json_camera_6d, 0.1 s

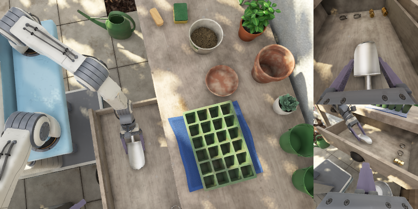R -310 411 1017, 59 -33 74, 64 74 -18, 0. L -104 218 1185, 16 85 51, -98 21 -5, 72. Camera 1232, 0 -24 -97
{"right": {"position": [-0.310, 0.411, 1.017], "rotation": [0.490, -0.581, -0.650, 0.644, 0.744, -0.180], "gripper": 0.000}, "left": {"position": [-0.104, 0.218, 1.185], "rotation": [0.146, 0.489, -0.860, -0.977, 0.208, -0.047], "gripper": 0.072}}

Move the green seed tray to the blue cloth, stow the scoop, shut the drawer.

{"right": {"position": [-0.310, 0.411, 1.017], "rotation": [0.490, -0.581, -0.650, 0.644, 0.744, -0.180], "gripper": 0.004}, "left": {"position": [-0.104, 0.219, 1.186], "rotation": [0.147, 0.491, -0.859, -0.977, 0.208, -0.048], "gripper": 0.080}}
